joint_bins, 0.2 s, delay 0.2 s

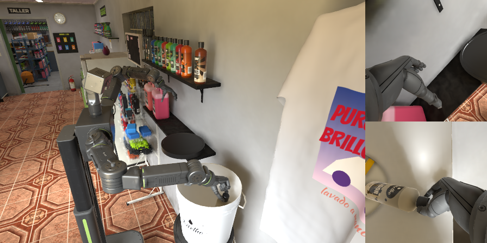R joints 116 79 -118 77 -78 40 122, 580 -559 63, 37 -44 -82, 77 64 1, 14, tips 14 20 105, 12 56 105, 5 38 53, -9 36 47, -19 35 42. L joints -24 135 47 107 105 -64 51, 505 209 240, 0 0 -100, -100 0 0, 81, tips 13 10 103, 18 -89 104, 3 -89 105, -11 -90 102, -24 -88 86. Torso joints 929. Camera 239 -1158 714, 23 88 -42, 97 -26 0

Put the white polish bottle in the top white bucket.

126 128 127 129 128 125 129 0 128 128 128 128 128 128 128 128 128 128 128 128 128 128 128 128 128 128 128 128 128 128 255 128 128 128 128 128 128 128 128 128 128 128 128 128 128 128 128
